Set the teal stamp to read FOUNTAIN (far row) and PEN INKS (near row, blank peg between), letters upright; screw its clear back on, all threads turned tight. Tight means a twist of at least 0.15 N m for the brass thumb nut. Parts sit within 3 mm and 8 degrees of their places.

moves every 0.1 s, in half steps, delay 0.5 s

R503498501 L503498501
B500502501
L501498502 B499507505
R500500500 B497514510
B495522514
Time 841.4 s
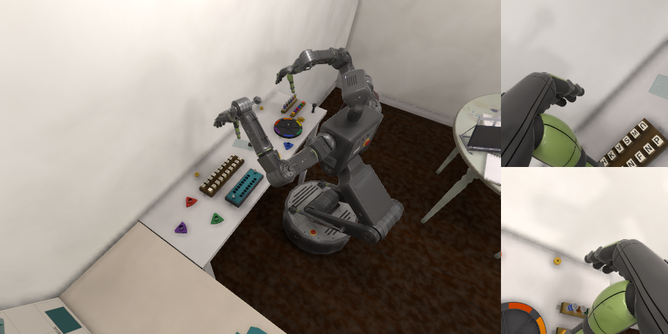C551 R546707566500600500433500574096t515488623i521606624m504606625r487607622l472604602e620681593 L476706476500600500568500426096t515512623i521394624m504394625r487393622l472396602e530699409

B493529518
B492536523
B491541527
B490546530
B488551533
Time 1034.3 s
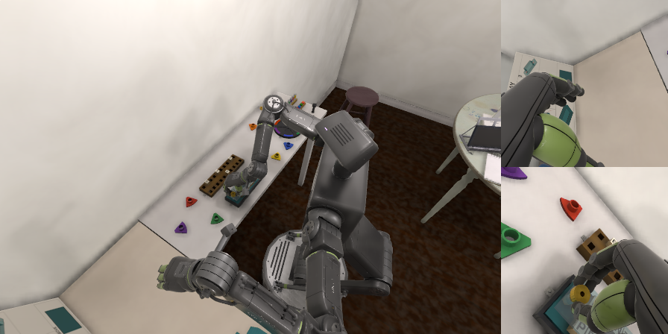C551 R481756423499600500404499529016t513532624i523563625m506563625r490541557l478541552e525680485 L462677303500600499595500468096t515512623i521394624m504394625r487393622l472396602e542670270

R504498502500512500500
R502498503500514500500
R501498502500514500500
R503498501502512499500t509528488
R504498502500512500500
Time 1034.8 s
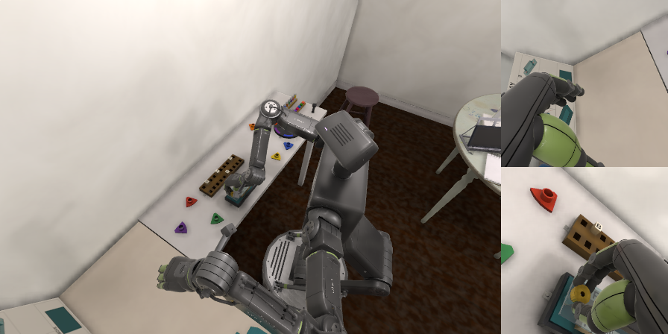C551 R481756423499600500417500556015t512533624i524562625m506563625r490542556l478542551e521682479 L461677303500600499595500468096t515512623i521394624m504394625r487393622l472396602e542670270

R502498503500514500500
R502498503500514500500
R503498501500512500500
R503498501500514500500
R503498501500512500500
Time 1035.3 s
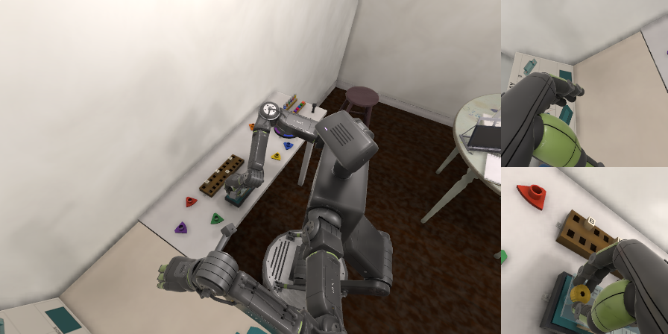C551 R481756423499600500425499566015t512533624i524562625m506563625r490543556l478542551e520682476 L462677303500600499595500468096t515512623i521394624m504394625r487393622l472396602e542670270

Rt510528488i497485495m500486494
hold
hold
R501498502500516500500
R501498502499532498500
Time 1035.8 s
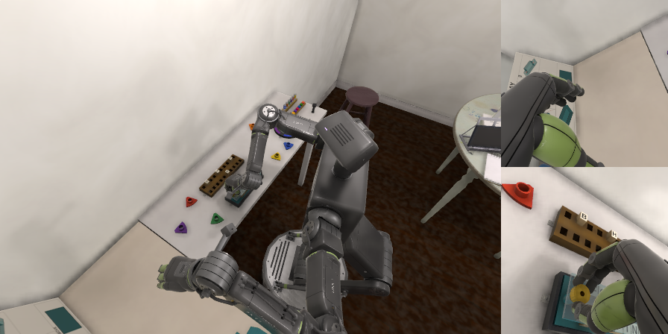C551 R481756423499600501432499573015t513533624i524562625m506563624r490543556l478542551e519683474 L462677303500600499595500468096t515512623i521394624m504394625r487393622l472396602e542670270

R501498502499538498500t511528488i496485494
R501500502500536500500
R503500501500522500500
R501498502500500500500t513529488
hold
hold
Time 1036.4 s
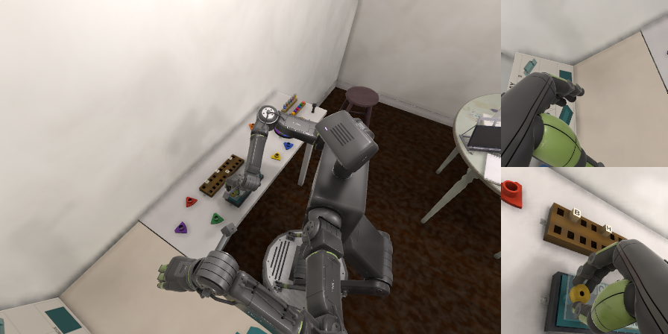C551 R481756423499600501440499580015t513533624i525562625m506563625r490543556l478542551e518684471 L462677303500600499595500468096t515512623i521394624m504394625r487393622l472396602e542670270

hold
hold
R503498501500500500500t513527489
R503498501500490500500t507514496i498493498m500494498
R501494502500484500500t500499500i500501500m500501500
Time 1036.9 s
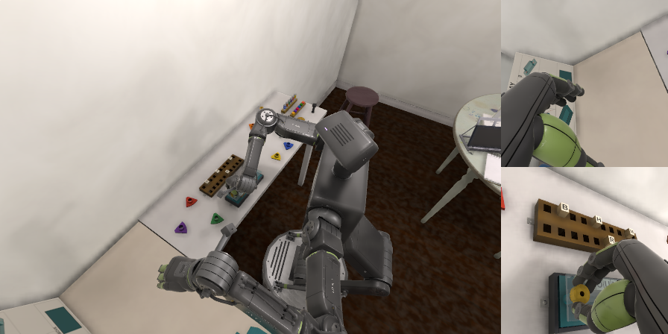C551 R480756423500600501453499588015t513533624i525562625m506563625r490543556l478542551e517685468 L462677303500600499595500468096t515512623i521394624m504394625r487393622l472396602e542670270

R502486503500498500500t499498500i500502500m500502500
R504478502500514500500t500496500i500504500m500504500
R503464501498514501500t501491500i500509500m500509500r500498502l500499502
R503458505t502491500i499508500m500507500r500499503l501498503
R507468522500502500500t502494500i499505500r500498507l501498506
R510484541500502500500i499501500l500500504
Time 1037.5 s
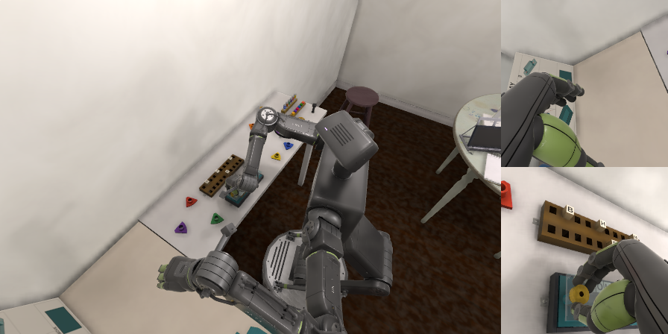C551 R480755423500600501447499585017t513531624i525563625m506563625r490543556l478542551e517685470 L462677303500600499595500468096t515512623i521394624m504394625r487393622l472396602e542670270

R516494566500504500500t501500500l500500503
R519498585500506500500r500500502l500500502
R521500596500506500500r500500502e541472567
R523498599500506500500r500500502e547468565
R523496599500506500500r500500502l501500501e552482569
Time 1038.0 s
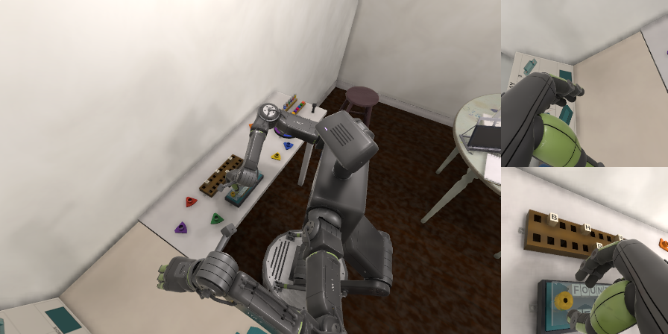C551 R481748425499600500454499589036t514521624i524572625m506572625r490541559l478540554e518681471 L462677303500600500595500468096t515512623i521394624m504394625r487393622l472396602e542670270

R523498599502506499500
R523498602502508499500
R524498601501508502500l500499501
R524498601501506502500
R522498600500506500500
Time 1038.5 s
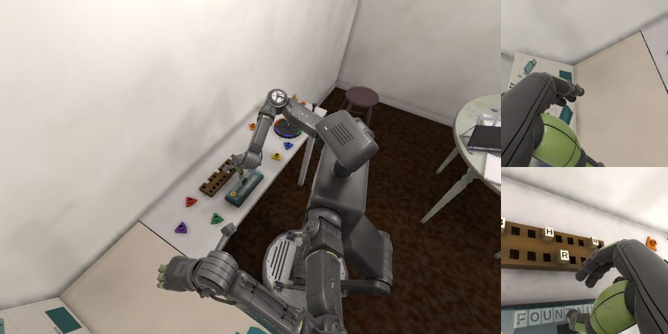C551 R486747450500600500459500591036t515521624i524572625m506572625r490540565l478540558e528676489 L462677303500600500595500468096t515512623i521394624m504394625r487393622l472396602e542670270

R522498600502506499500
R524498601502506499500
R524498601500508500500
R524498601501508502500
R524498601501506502500
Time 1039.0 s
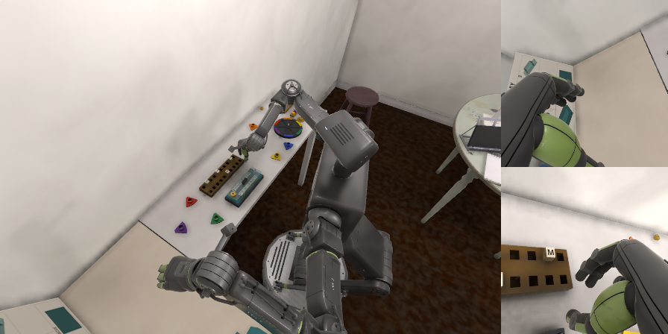C551 R492747476499600500464500593036t515521624i524572625m506572625r490540566l479539560e545676508 L462677303500600499595500468096t515512623i521394624m504394625r487393622l472396602e542670270

R523498599502506499500
R523498599502506499500
R523498602500508500500
R523498602501508502500
R523498599501506502500
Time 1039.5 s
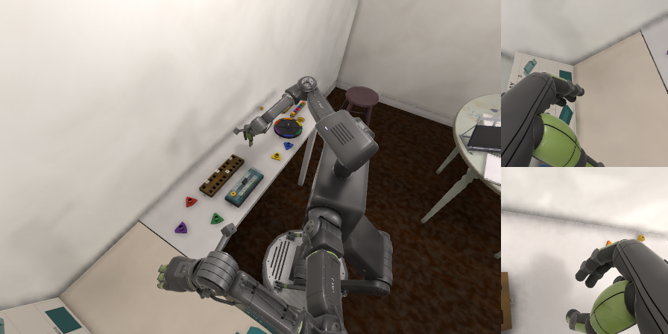C551 R498747500500600500470500595036t515521624i524572625m506572625r490540566l479539560e565679520 L462677303500600500595500468096t515512623i521394624m504394625r487393622l472396602e542671270

R525498598500506500500
R523498599500506500500
R522498597503506501500
R522498597503508501500e517504501
R523498599500508500500e512498500
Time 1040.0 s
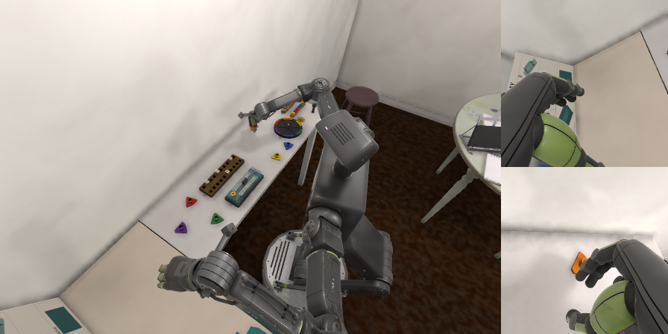C551 R505747530500600500476500597036t515521624i524572625m506572625r490540566l479539560e582684525 L462677303500600499595500468096t515512623i521394624m504394625r487393622l472396602e542671270

R522498597500506500500
R522498597501506502500
R523502599501506502500
R523510599502506499500
R520524594502506499500
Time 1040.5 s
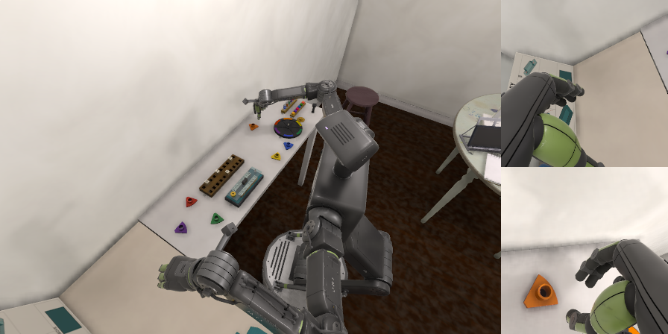C551 R511747557500600500482500598036t515521624i524572625m506572625r490540566l479539560e591688526 L462677303500600499595500468096t515512623i521394624m504394625r487393622l472396602e542671270

R517550582501506502500
R514568567501504502500
R508560542
R503540519502502499500
R502520506
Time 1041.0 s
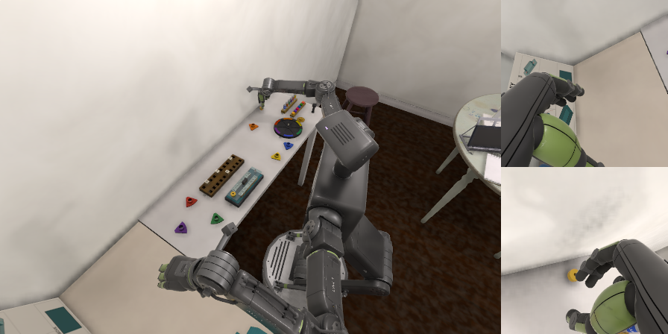C551 R517749584500600500488500599036t515521624i524572625m506572625r490540566l479539560e589688526 L462677303500600499595500468096t515512623i521394624m504394625r487393622l472396602e542670270

hold
hold
hold
hold
hold
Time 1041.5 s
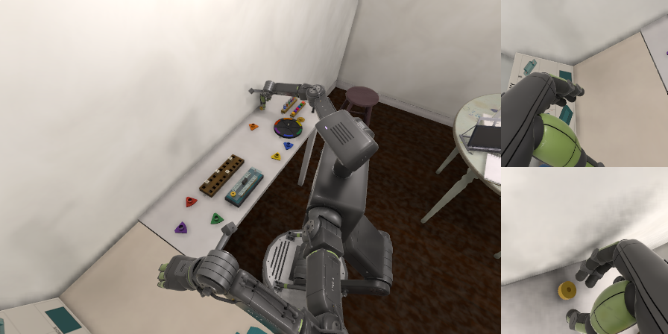C551 R520762597500600500491500600036t515521624i524572625m506572625r490540566l479539560e580694525 L462677303500600499595500468096t515512623i521394624m504394625r487393622l472396602e542671270

R499498498
R500498496
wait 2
R500498500
hold
R499498498499500503500t500503500i500499500m500499500
R500500500500502504500t501511498i499495499m500496499r500500498l500501498
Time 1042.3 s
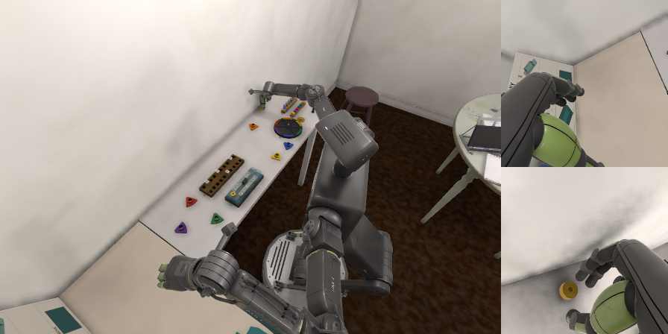C551 R520762597500600501491499600036t515521624i524572625m506572625r490540566l479539560e580694525 L462677303500600499595500468096t515512623i521394624m504394625r487393622l472396602e542670270

R499500503503506505500t500505499i500498500m500498500r499500500l500501500
R498500504505510508500t501511498i499494499m500495499r500500498l500501498
R494502506508512512500t500495501i500501501m500501501r500500501l501500501
R496502505508514512500
R495502503506512510500i501503501
R498500504504508507500r500500501
R499498503502504503500
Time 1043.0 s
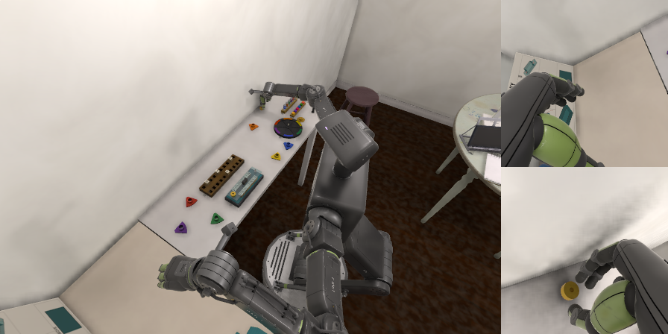C551 R520763597498600502493498600026t515529623i523569625m506569624r490540565l478539559e580694526 L462677303500600499595500468096t515512623i521394624m504394625r487393622l472396602e542670270

hold
hold
hold
R499502498
R499508498
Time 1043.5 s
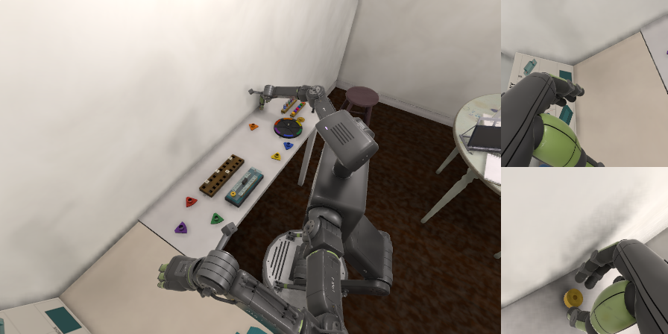C551 R518764598489599508504492600031t515524624i524570626m506570625r490540566l479539559e581695526 L462677303500600499595500468096t515512623i521394624m504394625r487393622l472396602e542670270

R502510499
R503510501
R502510499
R500510500
R500508500
R502508499
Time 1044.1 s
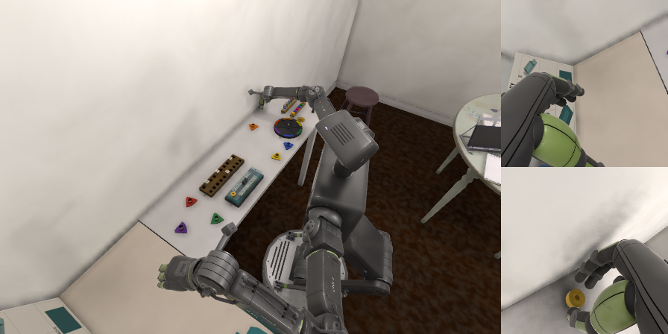C551 R518765598489599508504492600031t515524624i524570626m506570625r490540566l479539559e580695526 L462677303500600499595500468096t515512623i521394624m504394625r487393622l472396602e542670270

hold
hold
hold
R500498500
Rt499499501
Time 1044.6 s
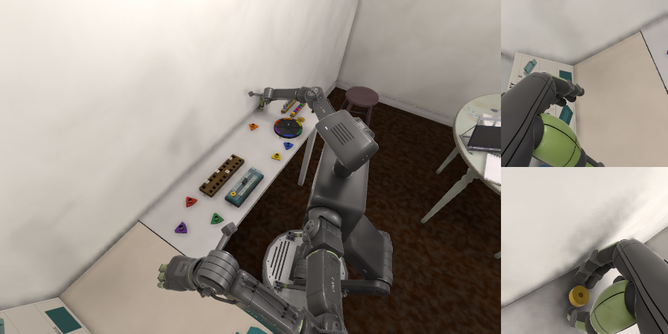C551 R518768599489599508504492600031t515524624i524570626m506570625r490540566l479539559e579697525 L462677303500600499595500468096t515512623i521394624m504394625r487393622l472396602e542670270

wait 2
Rt500499500
Rt500506500i500494500m500495500
R500498500
R500496500t500506500i500494500m500495500
Rt500506500i500494500m500495500
R502498499t500501500i500496500m500495500
R505498497t500502499m500499500
R510498494t501507498i499497499m500499499r500500499
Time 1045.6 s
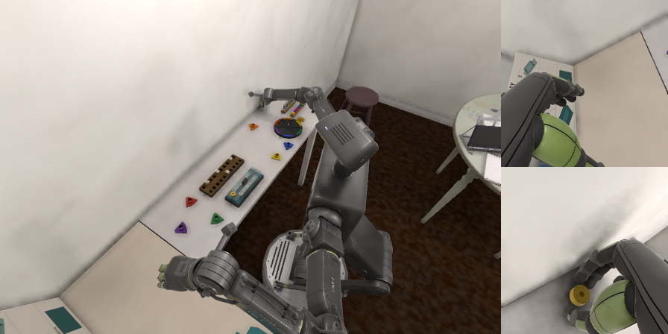C551 R518768599489599508504492600030t515524625i524569626m506569625r490540566l479539559e579697525 L462677303500600499595500468096t515512623i521394624m504394625r487393622l472396602e542670270

R513498491t501513496i499495498m500497498r500500497l500500497
R517498489t501513497i499494498m500496498
R514498489m500495498r500500497
R513498491r500500497l501500498
Rr500500497l501501498
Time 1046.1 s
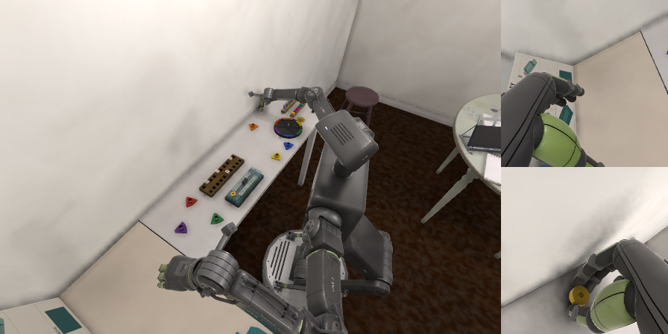C551 R518768598489599508504492600020t515528625i524562626m506563626r490540566l479539559e580697525 L462677303500600499595500468096t515512623i521394624m504394625r487393622l472396602e542670270

Rt502511497r500500497l501501498
Rr500500497l500500498
hold
Rt501507498i499496499m500497499l500500499
R502496499t500502500i500499500m500499500r500500501l500500501
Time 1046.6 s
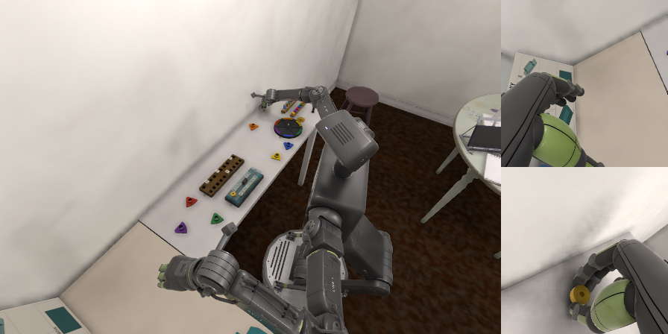C551 R522768596489599508504492600017t514531625i524562626m507564625r490540562l479539556e585696526 L462677303500600499595500468096t515512623i521394624m504394625r487393622l472396602e542670270

R502492499t500498500i500502500m500502500
R500484500t500497500i500504500m500504500
R500478500t500494500i500508500m500507500r500500501
R500474500499498498500t500492500i500509500m500508500r500500503l500500502
R500478500498494497500m500505500r500501503l501499503
R500486500496492493500t501497500i499502500r499501503
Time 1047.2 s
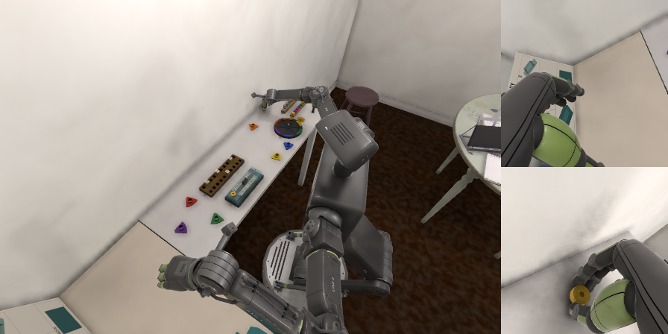C551 R522768596489599508504492600018t515530625i524563626m507564625r491540559l479540553e586696526 L462677303500600499595500468096t515512623i521394624m504394625r487393622l472396602e542670270

R500494500494488490500r499500503l500499502
R497498499492486488500l500500502
R498500501492488488500r500500502
R498500501496492491500l500500501
R500498500498494494500
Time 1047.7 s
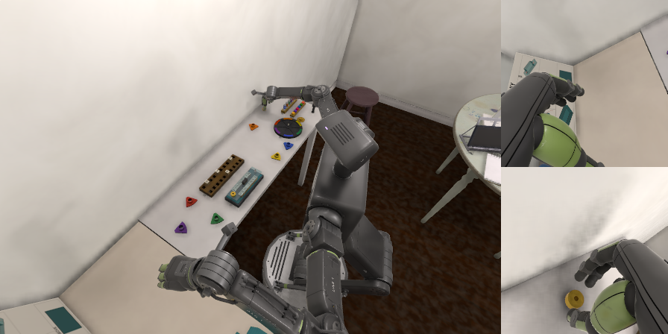C551 R522763596490599507502493600036t514522625i525572626m507573625r491540562l479540556e587695526 L462677303500600499595500468096t515512623i521394624m504394625r487393622l472396602e542670270

hold
hold
Rt500503500i500497500m500497500
R500500500t500505499i500496499m500498499
R501504502t500502500i500498500m500498500
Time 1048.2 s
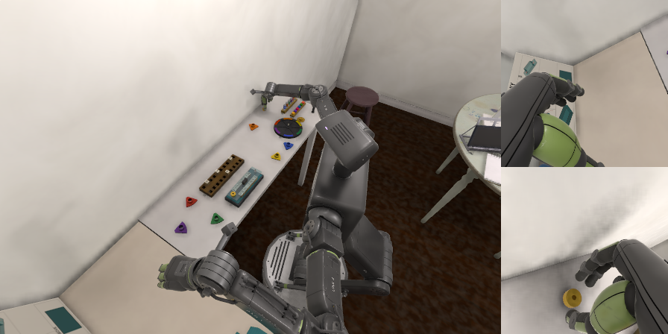C551 R522763596499600501492499600037t515521625i524572626m507573625r490540566l479539559e583694526 L462677303500600499595500468096t515512623i521394624m504394625r487393622l472396602e542670270

R501508502
R502510499t500499500i500501500
R501510497
R502508499
R500508500
R500508500
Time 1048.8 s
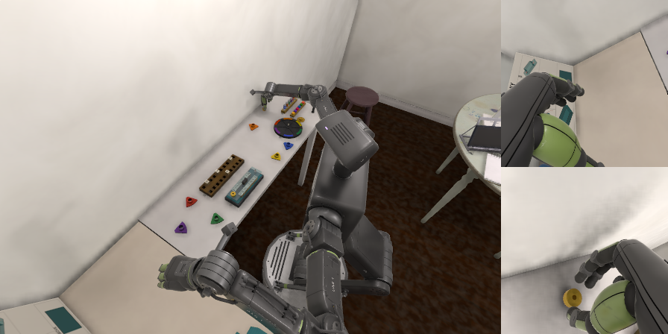C551 R522763596500600501490499600030t515525624i524569625m507571625r490540566l478539559e583694526 L462677303500600499595500468096t515512623i521394624m504394625r487393622l472396602e542670270

R500508500
R502508499
R501508497
R502508499
R500508500
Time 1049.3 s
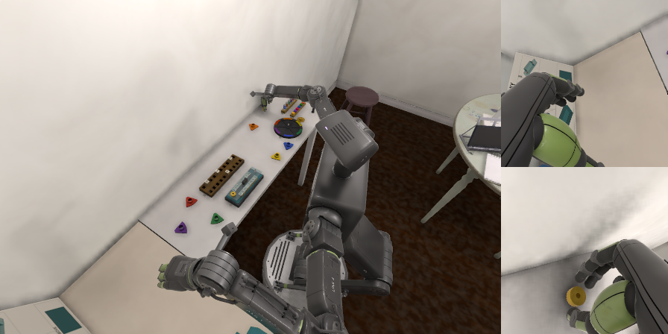C551 R522766596500600501490499600032t515524624i524570626m507570625r490540566l478539559e582696526 L462677303500600499595500468096t515512623i521394624m504394625r487393622l472396602e542670270

R500498500
hold
hold
hold
hold
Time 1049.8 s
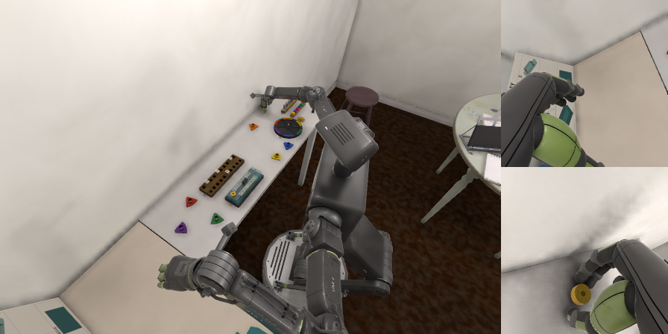C551 R522768596500600501490499600032t515523624i524570626m507570625r490540566l478539559e581696526 L462677303500600499595500468096t515512623i521394624m504394625r487393622l472396602e542670270

hold
R502496499t500505500i500495500m500495500
hold
Rt500505500i500494500m500495500
R500498500t500504500i500494500m500495500
Rt500504500i500494500m500495500
R500496500t500499500i500499500m500494500
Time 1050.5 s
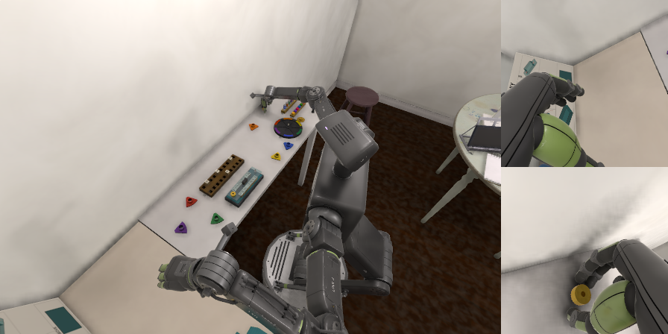C551 R522768596500600501490499600032t515524624i524570626m507570625r490540566l478539559e581696526 L462677303500600499595500468096t515512623i521394624m504394625r487393622l472396602e542670270

R500486500t500504499i500498499m500498499
R502472499t501512497i499495498m499497498r500500498l501501498
R502448499t502517495i499492498m499495497r500500497
R502430496t501513496i499494498m499495497l501501497
R499424484500496500500t501512497i499492498m500494498r500500497
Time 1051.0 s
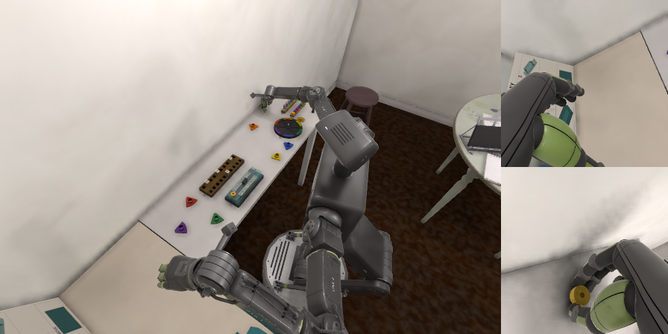C551 R522768596500600501490499600019t515528625i524562626m507563626r490540566l478539559e581696526 L462677303500600499595500468096t515512623i521394624m504394625r487393622l472396602e542670270

R497434466500488500500t501512497r500500497l500500498
R495456444500480500500t502513497m500494498l500500498
R493476423500474500500t502516495i498491497m500493497r500500497l500500498
R490488411500470500500t503517495m500492497l500501498
R490494407500466500500r500501497l500501498
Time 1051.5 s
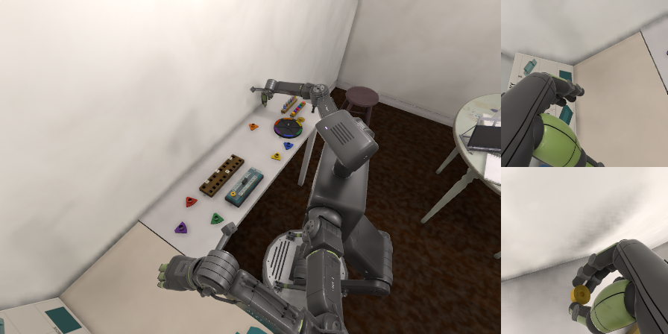C551 R522759596500600501491499600017t515531624i524562626m506562625r490540563l479540557e584693526 L462677303500600499595500468096t515512623i521394624m504394625r487393622l472396602e542670270

R490498404499464498500l500501498
R490500404499464498500r500501498l500501498
R489500405498466501500
R489500405498466501500
R488500403497464499500r500501499
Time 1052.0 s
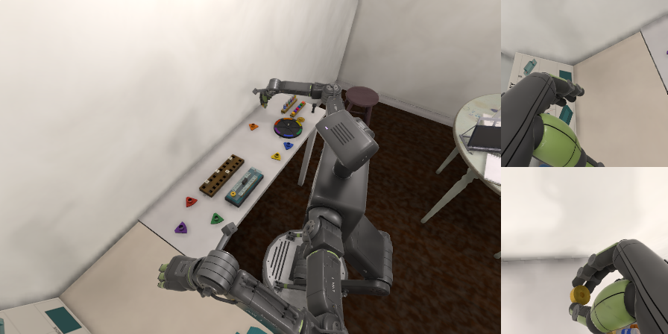C551 R520748577499600501469499595016t515530624i524561626m506562625r490540559l478541553e598692526 L462677303500600499595500468096t515512623i521394624m504394625r487393622l472396602e542670270

R489500405499464498500
R489500405499464498500
R490500404500464500500
R489500405498466501500
R490500407497466499500
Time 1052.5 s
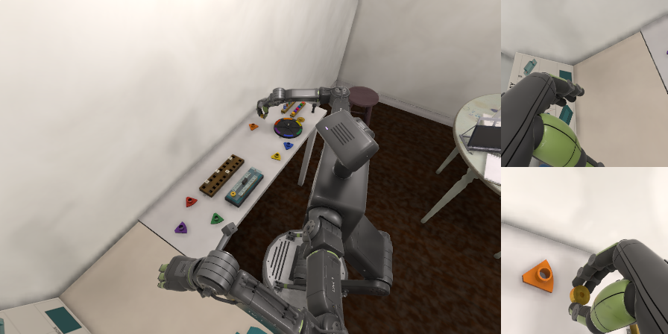C551 R517748551499600501440499580016t515530624i524561626m507562625r490541557l478542551e608695525 L462677303500600499595500468096t515512623i521394624m504394625r487393622l472396602e542670270

R489500405499464498500
R489500405500464500500
R488500408498466501500e479486504 Le500500500
R489498405497466499500
R489496405500466500500
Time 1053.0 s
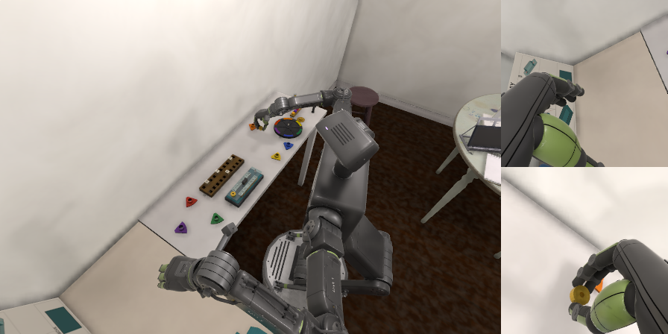C551 R514748528499600501419499558016t515530624i524561626m507562625r490542556l478542551e610696524 L462677303500600499595500468096t515512623i521394624m504394625r487393622l472396602e542670270

R489502402500464500500
R488500403500464500500
R489500405497466499500
R489500405497466499500
R488500408500466500500e430476495
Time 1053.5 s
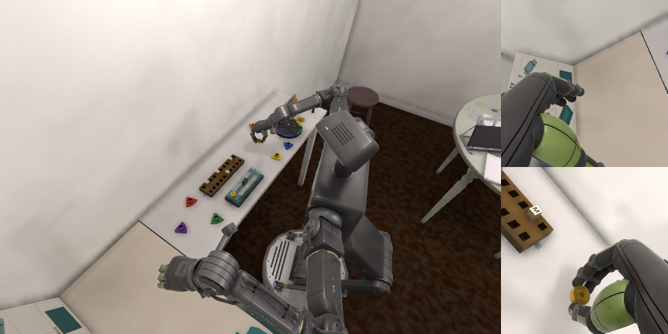C551 R511748499499600500403499526016t515530624i524561626m507562625r490542556l478542551e605693525 L462677303500600499595500468096t515512623i521394624m504394625r487393622l472396602e542670270

R490504418500470500500e434478493
R493510433498478501500e445488492
R497516459498486501500
R500516481498492501500
R501508494
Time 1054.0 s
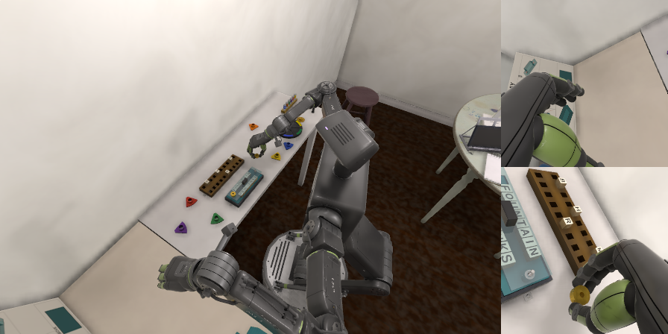C551 R508749474500600500400500494016t515530624i524561626m507562625r490542556l478542551e591689526 L462677303500600499595500468096t515512623i521394624m504394625r487393622l472396602e542670270

hold
hold
hold
hold
hold
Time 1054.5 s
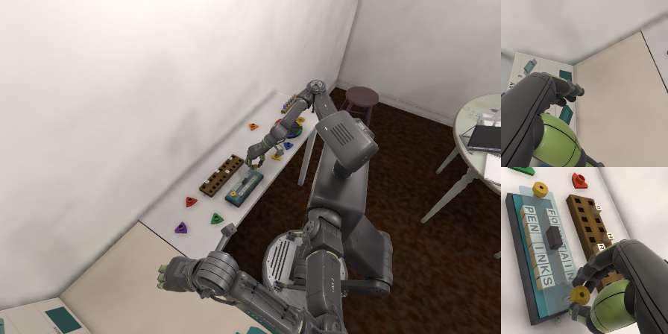C551 R506752461499600500402499479016t515530624i524561626m507562625r490542556l478542551e578687524 L462677303500600499595500468096t515512623i521394624m504394625r487393622l472396602e542670270

R500498504
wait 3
R500500500
R502504499
R502506499
R502506499
R500506500
R500508500
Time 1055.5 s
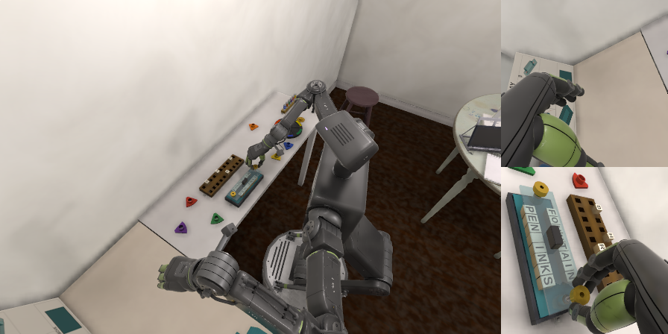C551 R507752461499600500402499478016t515530624i524561626m507562625r490542556l478542551e578687525 L462677303500600499595500468096t515512623i521394624m504394625r487393622l472396602e542670270

R501508502
R501508502
R501506502i498490497m499493497r499501500
R501508502
R501498502
